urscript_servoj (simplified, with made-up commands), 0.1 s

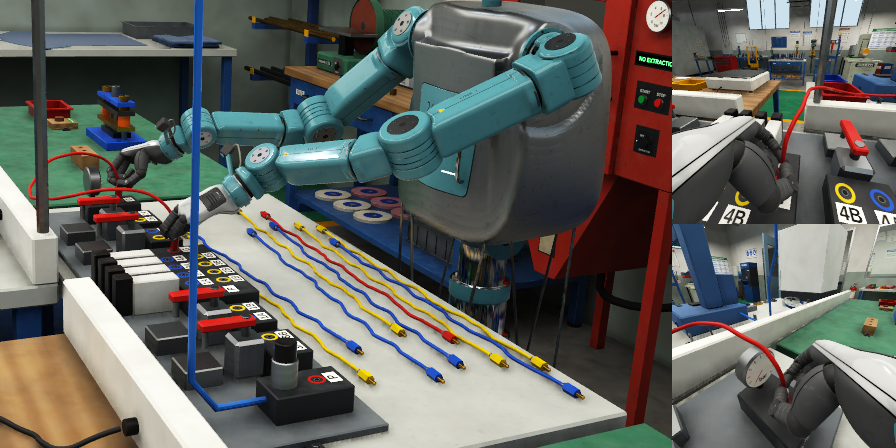R joints 31 34 -13 70 5 -48 94, 631 -474 79, 62 22 -75, 34 -94 1, 0, tips 19 37 105, 19 53 107, 6 43 68. L joints 64 -9 -85 45 11 -47 127, 627 -113 78, 33 -56 -76, -87 -50 -1, 0, tips 19 -37 104, 19 -53 106, 7 -43 68. Torso joints 386. Base. Camera 1209 1591 633, -46 -84 -28, -89 46 6
right: servoj([0.5451, 0.5857, -0.2262, 1.2147, 0.0846, -0.8306, 1.6486])
right: rq_move(255)
right: set_thumb([0.019, 0.037, 0.105])
right: set_index([0.019, 0.053, 0.107])
right: set_middle([0.006, 0.043, 0.068])
left: servoj([1.1234, -0.1642, -1.4836, 0.7875, 0.1853, -0.8217, 2.2156])
left: rq_move(255)
left: set_thumb([0.019, -0.037, 0.104])
left: set_index([0.019, -0.053, 0.106])
left: set_middle([0.007, -0.043, 0.068])
set_torso([0.386])
set_base([0.000, 0.000, 0.0000])

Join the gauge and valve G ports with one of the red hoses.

right: servoj([0.5511, 0.5696, -0.2348, 1.1650, 0.0758, -0.8069, 1.6474])
right: set_thumb([0.020, 0.055, 0.095])
right: set_index([0.023, 0.035, 0.096])
right: set_middle([0.006, 0.043, 0.066])
left: servoj([1.1070, -0.1911, -1.4894, 0.7128, 0.1807, -0.7818, 2.2153])
left: rq_move(254)
left: set_thumb([0.022, -0.061, 0.089])
left: set_index([0.025, -0.030, 0.089])
left: set_middle([0.007, -0.043, 0.066])
set_torso([0.384])
set_base([0.000, 0.000, 0.0002])
